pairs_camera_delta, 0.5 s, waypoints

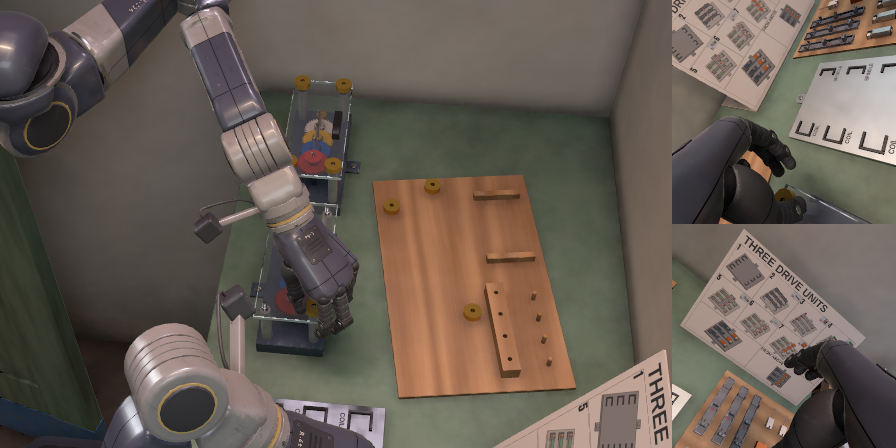R -7 246 915, -1 64 77, 100 8 -5, 96, tips 15 -12 123, 21 106 124, 4 106 125, -13 107 122, -28 104 102. L -28 116 1286, -2 64 76, -69 -56 46, 28, tips 17 -24 125, 24 -67 126, 6 -67 125, -10 -40 66, -21 -39 60. Base. Camera 1166, 1 -64 -77

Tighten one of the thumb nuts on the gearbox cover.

R: position x=+1 y=+0 z=+1 rotation rx=+0.0 ry=+0.0 rz=+0.0 | L: position x=+6 y=-28 z=+23 rotation rx=+0.0 ry=+0.1 rz=-0.2 grip=-2 thumb thumb_x=-2 thumb_y=-2 thumb_z=+0 index index_x=+0 index_y=+0 index_z=+0 middle middle_x=+0 middle_y=+0 middle_z=-1 ring ring_x=+0 ring_y=+0 ring_z=+0 little little_x=+0 little_y=+0 little_z=+0 | base forward=+0 left=+0 turn_left=+0.0
